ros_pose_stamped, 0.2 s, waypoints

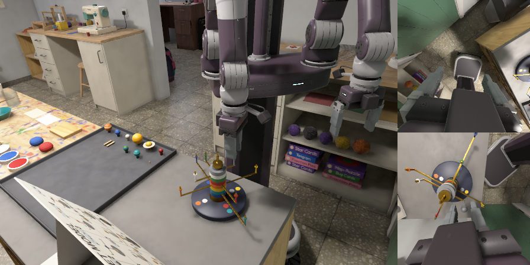R 370 -215 175, 0 0 -100, -82 57 0, 33. L 396 119 218, 0 0 -100, 0 -100 0, 94. Base. Camera 990 -377 621, -85 9 -51, 14 99 -6
right_pose: {position: {x: 0.3696, y: -0.2151, z: 0.1746}, orientation: {x: 0.463, y: -0.887, z: -0.002, w: 0.001}}
right_gripper: {position: 0.0332}
left_pose: {position: {x: 0.3962, y: 0.1193, z: 0.2176}, orientation: {x: -1.000, y: 0.000, z: 0.001, w: 0.000}}
left_gripper: {position: 0.0940}
base: {forward: 0.0000, left: 0.0000, turn_left: 0.000}

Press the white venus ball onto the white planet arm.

right_pose: {position: {x: 0.3631, y: -0.2210, z: 0.1897}, orientation: {x: 0.462, y: -0.887, z: -0.002, w: 0.001}}
right_gripper: {position: 0.0340}
left_pose: {position: {x: 0.3961, y: 0.1192, z: 0.2176}, orientation: {x: -1.000, y: 0.000, z: 0.001, w: 0.000}}
